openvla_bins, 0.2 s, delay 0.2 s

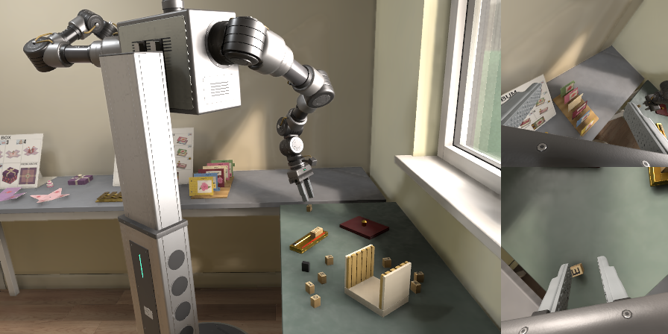R 226 116 1465, 32 95 6, -61 25 -75, 36. L -451 -473 1663, 74 44 50, 54 5 -84, 110. Base. Camera 1370, -5 -96 -28

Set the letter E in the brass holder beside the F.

128 129 132 127 123 126 83 128 128 128 128 128 128 255 128 128 128
